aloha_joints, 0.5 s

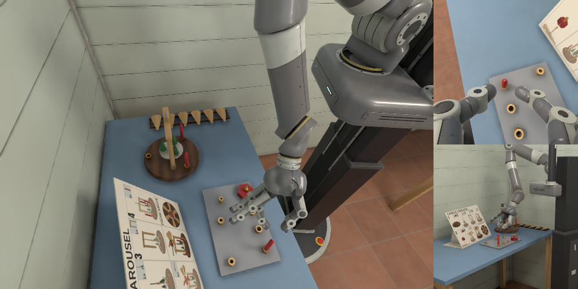R joints -22 59 16 141 -9 -49 65, 269 332 161, 5 57 -82, 100 -9 0, 28, tips 0 -27 175, 30 124 157, 0 25 178, -30 122 159. Torso joints 970. Base. Camera 473 573 774, -4 -65 -76, -100 -1 6
[-0.383, 1.035, 0.285, 2.469, -0.161, -0.857, 1.141, 0.19, 0.000, -0.027, 0.175, 0.030, 0.124, 0.157, 0.000, 0.025, 0.178, -0.030, 0.122, 0.159, 0.970, 0.000, 0.000, 0.000]

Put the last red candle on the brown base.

[-0.380, 1.092, 0.271, 2.446, -0.157, -0.890, 1.127, 0.21, 0.000, -0.029, 0.175, 0.030, 0.124, 0.158, 0.000, 0.027, 0.178, -0.030, 0.126, 0.156, 0.970, 0.000, 0.000, 0.000]
